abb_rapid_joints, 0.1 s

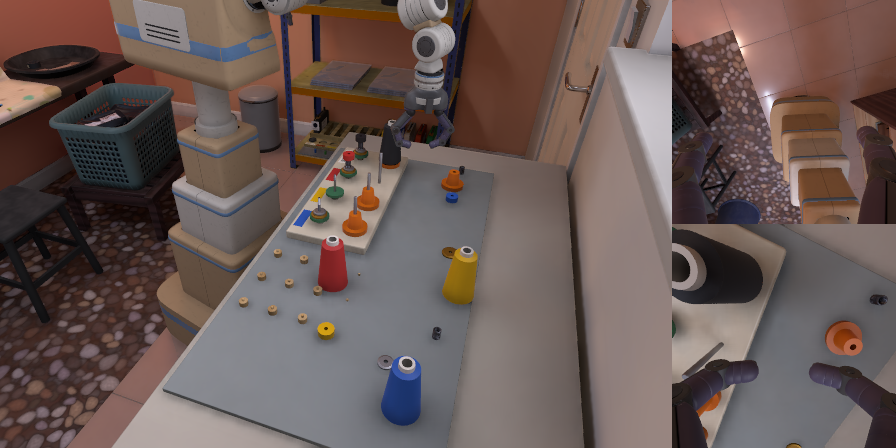R joints 4 131 -92 104 -2 28 142, 14 -667 970, 0 1 -100, 58 -81 -1, 40, tips 0 -29 130, 0 28 131. L joints 120 3 -121 73 -70 36 -111, 454 134 1057, 0 0 -100, 0 -100 0, 126, tips 0 75 146, 0 -74 147. Torso joints 547. Base. Camera -893 -1055 1480, 66 45 -60, 56 -83 0
T_ROB_R: MoveAbsJ [3.9,131.5,-92.2,103.7,-1.7,28.3,142.1], vmax, fine, tool0;
T_ROB_R: g_MoveTo 40.2;
T_ROB_R: Set_thumb [0.0,-28.7,129.7];
T_ROB_R: Set_index [0.0,28.2,130.6];
T_ROB_L: MoveAbsJ [119.6,3.1,-121.4,73.4,-69.7,35.6,-111.5], vmax, fine, tool0;
T_ROB_L: g_MoveTo 126.1;
T_ROB_L: Set_thumb [0.0,74.6,146.0];
T_ROB_L: Set_index [0.0,-74.1,146.5];
Set_torso [547.0];
Set_base [0.0,0.0,0.0];

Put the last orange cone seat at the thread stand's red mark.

T_ROB_R: MoveAbsJ [-0.5,123.7,-86.3,90.7,-2.1,33.2,133.7], vmax, fine, tool0;
T_ROB_R: g_MoveTo 39.9;
T_ROB_R: Set_thumb [0.0,-28.6,129.7];
T_ROB_R: Set_index [0.0,27.9,130.5];
T_ROB_L: MoveAbsJ [119.6,3.1,-121.4,73.3,-69.8,35.7,-111.5], vmax, fine, tool0;
Set_base [0.1,0.1,0.0];
